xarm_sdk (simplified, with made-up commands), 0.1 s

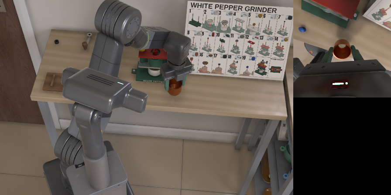R 260 -442 68, 0 0 -100, -4 -100 0, 57. Base. Camera -630 86 1372, 54 -25 -80, -41 -91 1
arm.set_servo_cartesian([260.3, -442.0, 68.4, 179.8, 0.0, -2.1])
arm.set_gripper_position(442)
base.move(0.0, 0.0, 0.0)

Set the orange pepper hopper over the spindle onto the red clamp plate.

arm.set_servo_cartesian([268.0, -440.6, 109.8, 179.9, 0.1, 3.9])
arm.set_gripper_position(365)
